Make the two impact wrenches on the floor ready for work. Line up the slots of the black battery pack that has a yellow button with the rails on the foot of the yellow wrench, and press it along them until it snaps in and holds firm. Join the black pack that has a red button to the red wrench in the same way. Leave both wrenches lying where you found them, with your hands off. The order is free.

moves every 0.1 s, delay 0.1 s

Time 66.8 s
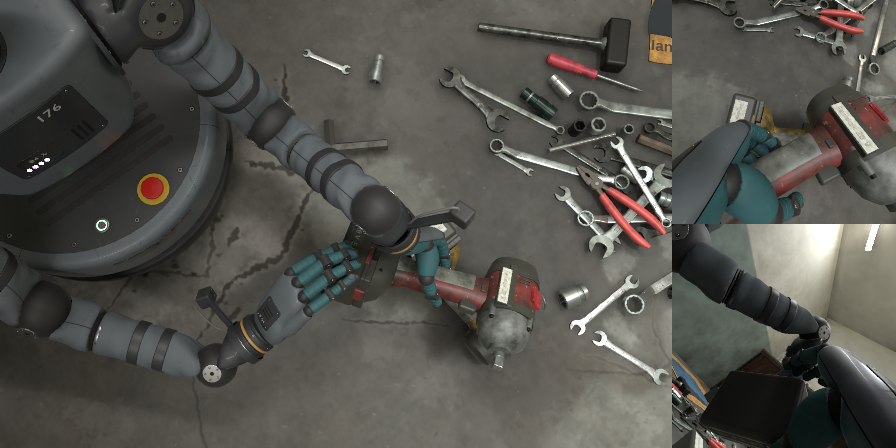C580 R502731276586537536518413546096t515487623i522603625m504604625r488604621l473600605e397723264 L540738270526558423465431437041t516476623i517414625m503426626r487431622l472429609e477726332

R474488488m500501500
R476489490
R480491492
R485493494
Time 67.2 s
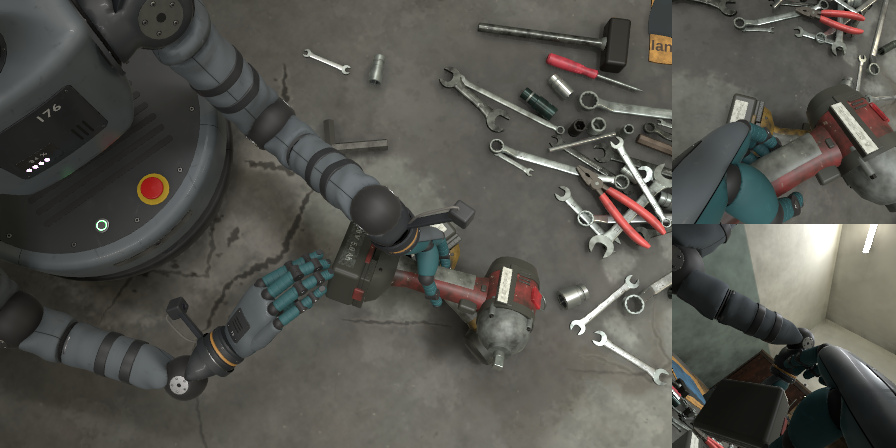C580 R492727272586537536518413546096t516488623i522606624m504606625r488607621l472601604e387725261 L540738270527558423465431437041t516476623i517414625m503426626r487431622l472429609e477726332

R490495496
R495497498
hold
hold
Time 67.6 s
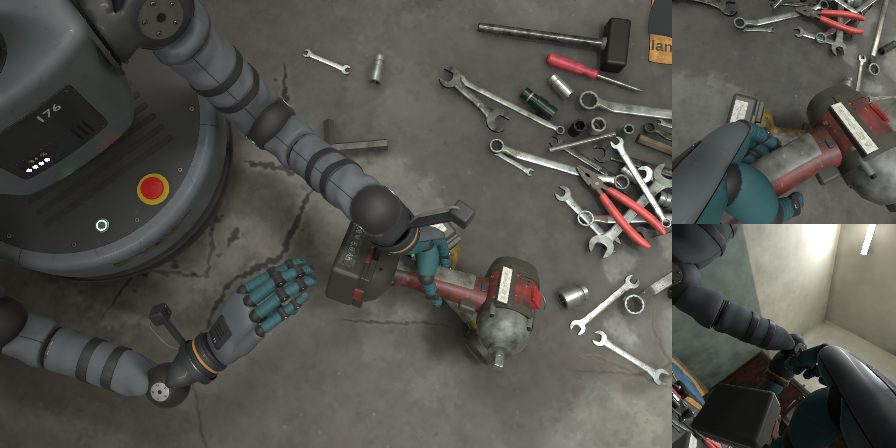C580 R487725270586537536518413546096t516488623i522606624m504606625r488607621l472601604e382725260 L540738270527558423465431437041t516476623i517414625m503426626r487431622l472429609e477726333

hold
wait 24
L504491505503503497500
L510490510506507495500
L518489519509510492500
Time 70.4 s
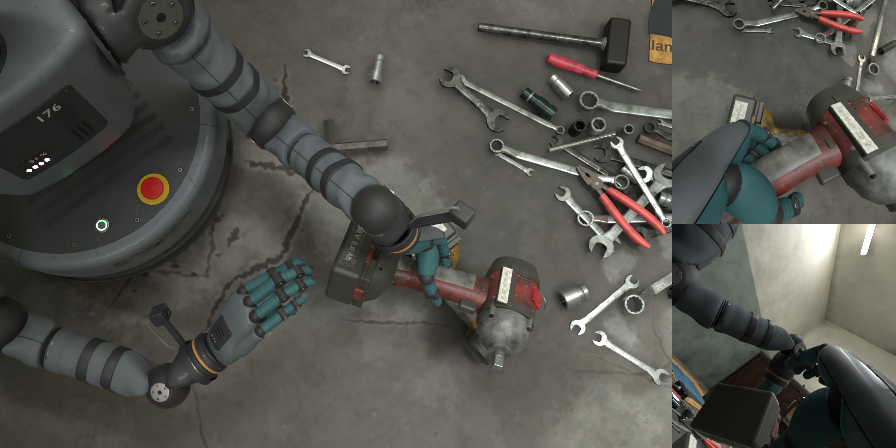C580 R487725270586537536518413546096t516488623i522606624m504606625r488607621l472601604e382725260 L540738271526559423463432436041t516476623i517414625m503426626r487431622l472429609e478726333

L525489526510511491500
L530491532511512491500e520492526
L532492534511512491500e520490528
R499499500 L533494535511513491500e517489529
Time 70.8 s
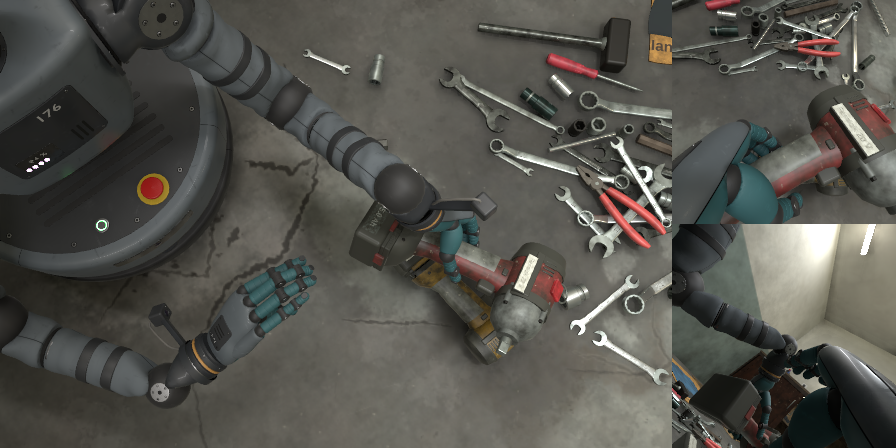C580 R487725270586537536518413546096t516488623i522606624m504606625r488607621l472601604e382725260 L551738281520567429446447434041t515476623i518414625m503426626r487431622l472429609e485723341

L534497535511513491500e515489528
L535502536511512491500e513488526
L534506536510511492500e510489524
L532514534509510493500e507491519
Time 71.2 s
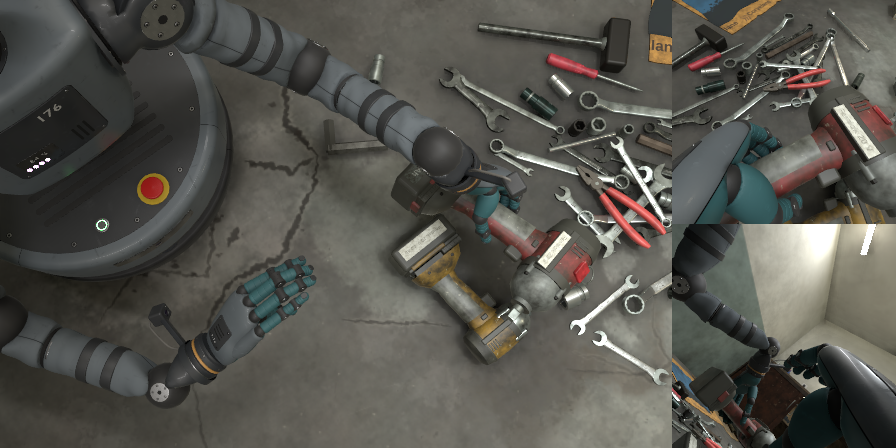C580 R487725270586537536518413546096t516488623i522606624m504606625r488607621l472601604e382725259 L565742296515577438429465439041t514477623i518415625m503427626r487431622l472429609e492719353

L528522529507508494500e505494512
L518533519504504496500e500499504
L509538510e496504496
L503535503e495506492
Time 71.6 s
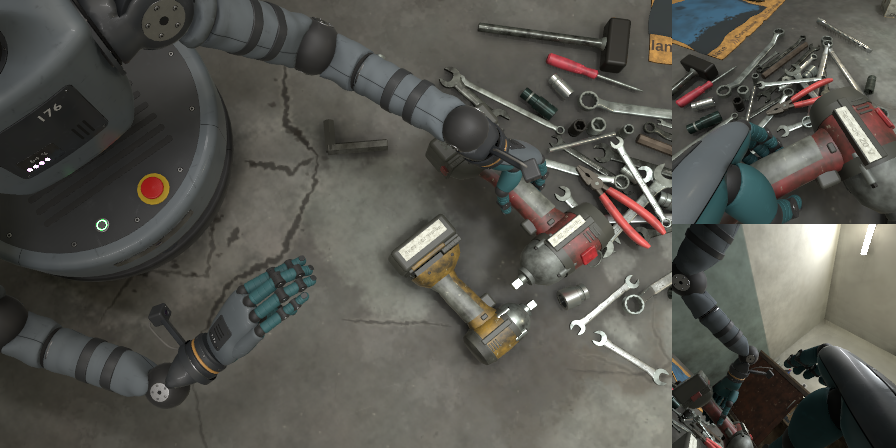C580 R487725270586537536518413546096t516488623i522606624m504606625r488607621l472601604e382725260 L577755308513583445419476446041t513478623i518416625m503427626r487431622l472429609e494716358

L501526501e497505492
L501514500e499503494
L501507500e500502494
L502501500e501500495
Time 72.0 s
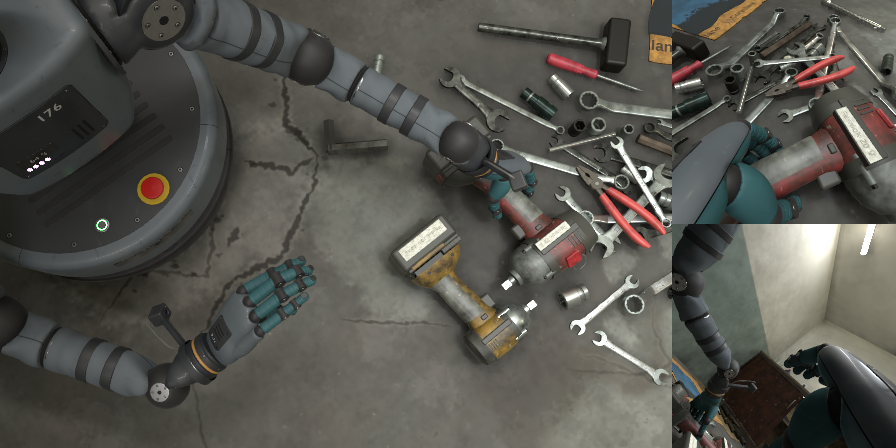C580 R487725270586537536518413546096t516488623i522606624m504606625r488607621l472601604e382725260 L577771309513583445420476445041t513478624i518416625m503427626r487431622l472429609e492718355

L501497499e503500497
L500497500e501500499
Le501501499
hold
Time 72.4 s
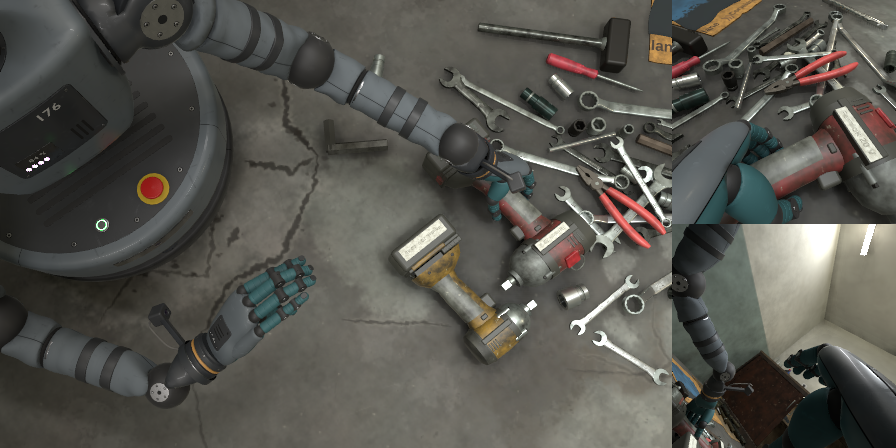C580 R487725270586537536518413546096t516488623i522606624m504606625r488607621l472601604e382725260 L578773309513582445420476445041t514479624i518417625m503428625r487431622l472429609e492718354

hold
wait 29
L499493502500500500500
hold
hold
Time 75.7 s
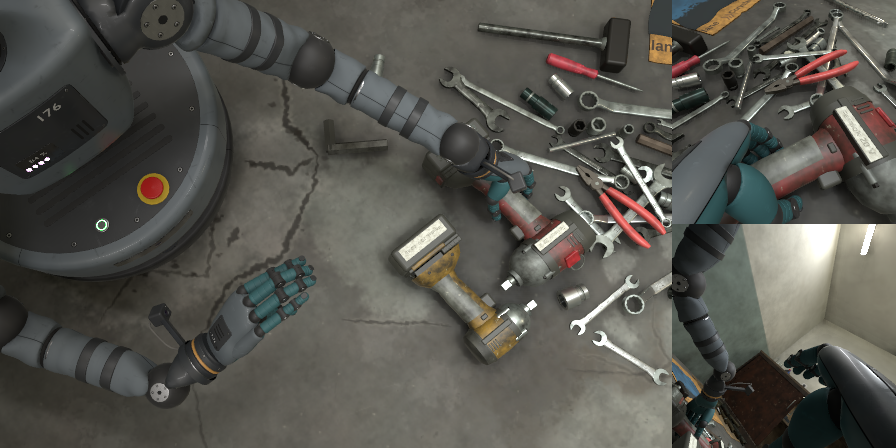C580 R487725270586537536518413546096t516488623i522606624m504606625r488607621l472601604e382725260 L577773309512583445420476446041t514479624i518417625m503428625r487431622l472429609e492718354

hold
L499493502500500500500
hold
L500493501
hold
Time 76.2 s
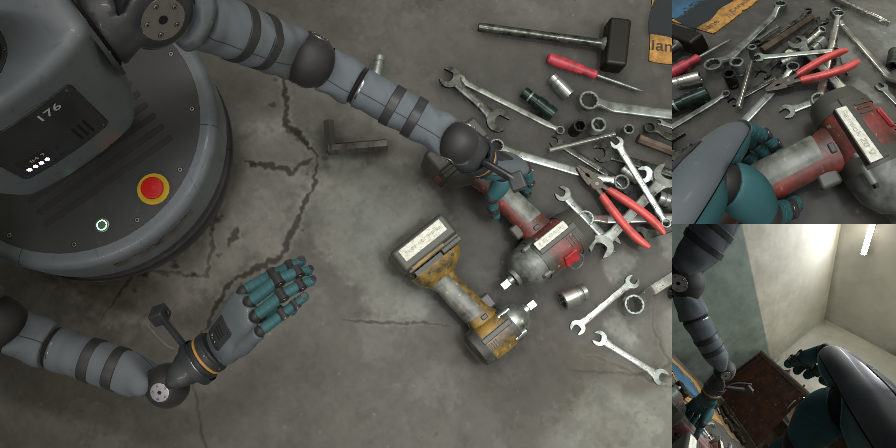C580 R487725270586537536518413546096t516488623i522606624m504606625r488607621l472601604e382725260 L577773310512583445420475445041t514479624i519417625m503428625r487431622l472429609e492718354

hold
L501498499t502482496i501515499m501506499l500501500
Lt500499500i500501500m500501500l500500501
Lt500501500i500499500m500499500r500499500l500499500
L499498500t500501500i500498500m500498500r500498500l500498500
Lt501501499i500498500m500498499r500497500l500498499
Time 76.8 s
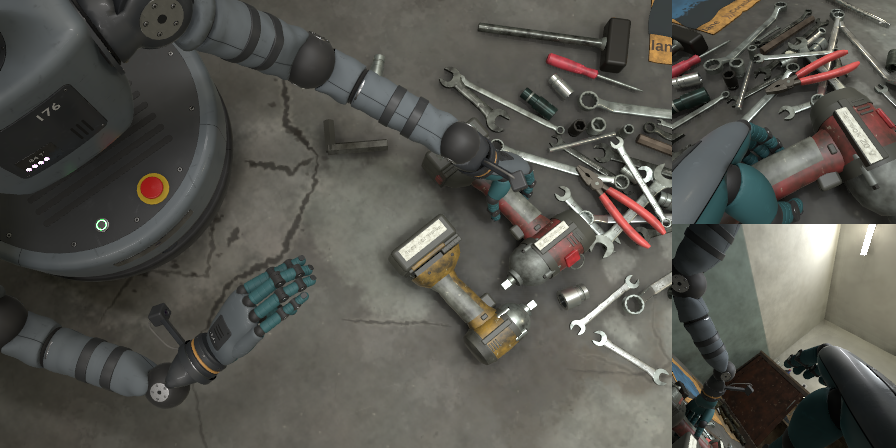C580 R487725270586537536518413546096t516488623i522606624m504606625r488607621l472601604e382725260 L578773309512582445420475445045t513481624i518416625m503427626r487431622l472428610e492718354

Lt501501500i500498500m501498499r500496500l501497500
Lt501511500i501493500m501491499r500488500l499488500
Li503490500m502490499r500487500l500486500
Lt501507500i503493500m502491498l502492500
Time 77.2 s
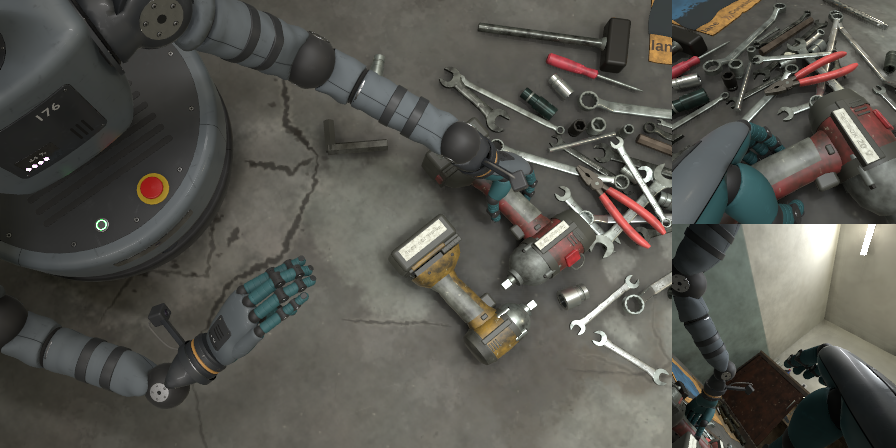C580 R487725270586537536518413546096t516488623i522606624m504606625r488607621l472601604e382725260 L578773309513582444420476446054t514485624i518411625m503420626r487425622l472422610e492718354

Li502500500m501497499l502496499
L498495501500500499500t501505500i500498500m500496500r500493499l501498500
L498483501500499498500i500499500
L499469505i500501500m500498501r500496500l500499500
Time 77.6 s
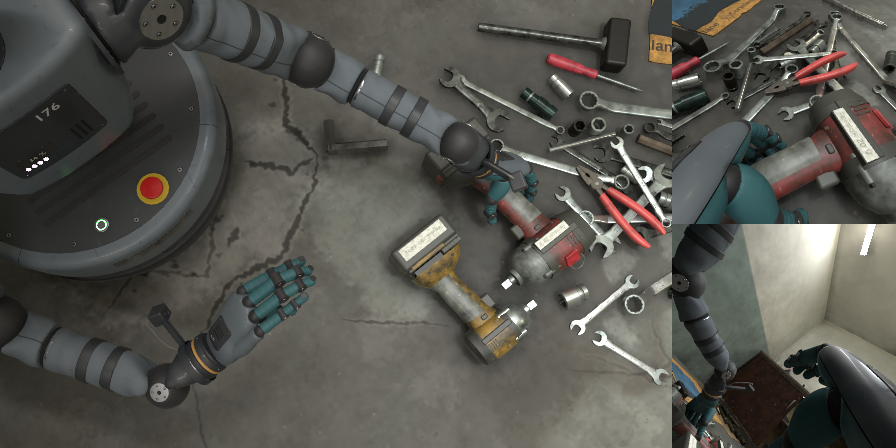C580 R487725270586537536518413546096t516488623i522606624m504606625r488607621l472601604e382725260 L577772309513582445419476446069t515493624i521405625m504412625r487414622l473412609e492718354

L497457511i500503500l500497499
L496454514i500504500
L496460514500501500500i500504500
L496470512i500504500
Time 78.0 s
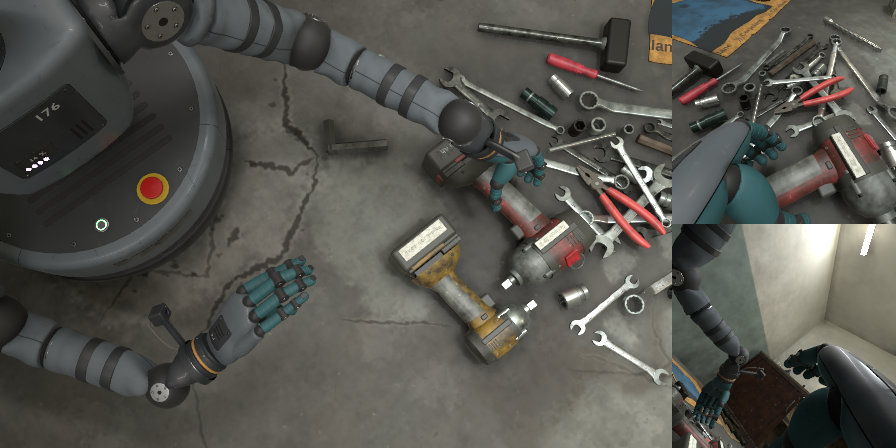C580 R487725270586537536518413546096t516488623i522606624m504606625r488607621l472601604e382725260 L577755313515582445420477445073t515497624i521406625m504410625r487410622l473409609e492717361

L497479509
L498487505
hold
L500498501
